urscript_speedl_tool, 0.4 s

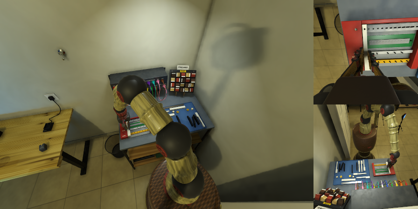R -253 907 505, 0 100 0, 97 0 26, 12. Base. Camera 963, 0 76 64, 100 0 0

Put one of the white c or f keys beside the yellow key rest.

speedl(in_tool([0.001, -0.001, 0.002, 0.00, 0.00, -0.01]), a=5)
rq_move(202)
set_base([0.000, 0.000, 0.000])
